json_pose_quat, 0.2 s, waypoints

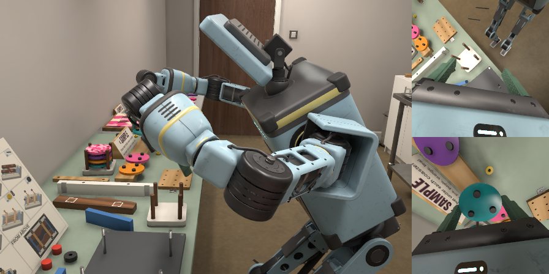R 546 -452 115, 7 6 -100, -83 56 -3, 91. L 433 184 242, -31 -49 -82, -49 82 -30, 104. Base. Camera 448 1102 604, -10 -94 -32, -100 10 2
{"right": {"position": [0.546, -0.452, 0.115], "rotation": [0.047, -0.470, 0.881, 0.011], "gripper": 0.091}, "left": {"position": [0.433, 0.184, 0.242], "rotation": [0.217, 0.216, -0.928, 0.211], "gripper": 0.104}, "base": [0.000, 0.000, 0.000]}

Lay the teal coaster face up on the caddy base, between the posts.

{"right": {"position": [0.538, -0.403, 0.148], "rotation": [0.160, -0.545, 0.822, 0.045], "gripper": 0.081}, "left": {"position": [0.437, 0.158, 0.253], "rotation": [0.270, 0.267, -0.886, 0.266]}, "base": [0.001, 0.001, 0.000]}
